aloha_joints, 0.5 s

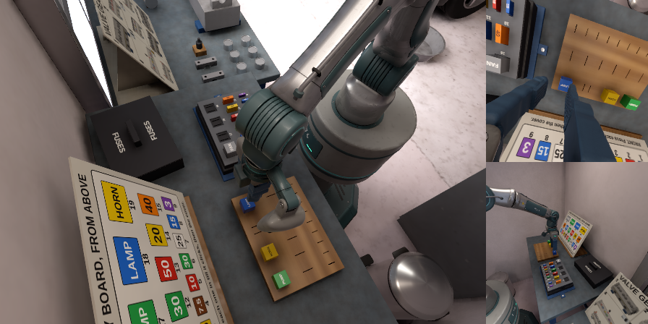R joints -31 20 99 0 61 23, 481 266 960, -1 0 -100, -14 99 0, 34. Torso joints 64. Camera 602 475 1524, -19 -45 -88, -96 26 7
[-0.534, 0.349, 1.732, 0.000, 1.065, 0.397, 0.37, 0.064]

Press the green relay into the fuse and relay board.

[-0.720, 0.483, 1.523, 0.001, 1.129, 0.583, 0.38, 0.064]
